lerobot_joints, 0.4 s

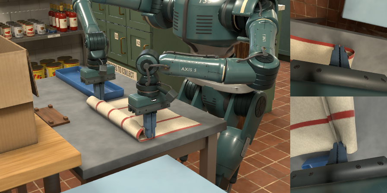R joints 107 32 -125 104 -81 61 -13, 441 -142 19, 0 1 -100, 98 -20 0, 2. L joints 68 34 -70 89 71 -97 129, 503 171 19, 0 1 -100, 98 -20 0, 2. Torso joints 361. Base. Camera 1234 925 517, -65 -68 -35, -72 69 -2
{"right_j1.pos": 107.2, "right_j2.pos": 31.7, "right_j3.pos": -125.1, "right_j4.pos": 104.4, "right_j5.pos": -81.0, "right_j6.pos": 61.4, "right_j7.pos": -12.6, "right_grip.pos": 2, "left_j1.pos": 67.6, "left_j2.pos": 34.4, "left_j3.pos": -70.1, "left_j4.pos": 89.1, "left_j5.pos": 71.4, "left_j6.pos": -96.6, "left_j7.pos": 128.7, "left_grip.pos": 2, "t1.pos": 361.1, "forward.pos": 0.0, "left.pos": 0.0, "turn_left.pos": 0.0}

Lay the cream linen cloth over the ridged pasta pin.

{"right_j1.pos": 107.7, "right_j2.pos": 32.1, "right_j3.pos": -125.2, "right_j4.pos": 106.4, "right_j5.pos": -81.7, "right_j6.pos": 61.3, "right_j7.pos": -11.1, "right_grip.pos": 18, "left_j1.pos": 67.2, "left_j2.pos": 35.7, "left_j3.pos": -69.8, "left_j4.pos": 91.6, "left_j5.pos": 71.7, "left_j6.pos": -97.0, "left_j7.pos": 129.8, "left_grip.pos": 18, "t1.pos": 361.2, "forward.pos": 0.0, "left.pos": 0.0, "turn_left.pos": 0.0}
